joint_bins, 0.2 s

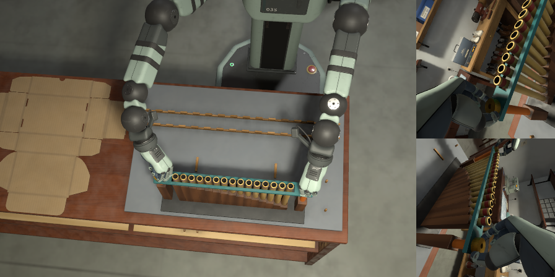R joints 126 25 8 52 -17 -44 -73, 696 -323 255, 34 -20 -92, 52 86 1, 14, tips 13 20 104, 13 58 105, 6 37 62, -8 34 55. L joints 131 -10 3 59 -3 -33 -8, 697 95 257, 6 14 -99, -95 31 -1, 11, tips 12 -24 104, 12 -58 105, 6 -37 58, -8 -34 52. Torso joints 680. Base. Camera 1066 -75 1664, -33 -8 -94, -10 99 -5

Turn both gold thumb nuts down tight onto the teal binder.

135 117 127 139 164 144 171 0 128 138 125 130 118 125 128 127 126 128 128 126 130 133 116 136 87 144 69 0 128 127 127 128 129 127 128 128 127 128 128 127 128 128 128 128
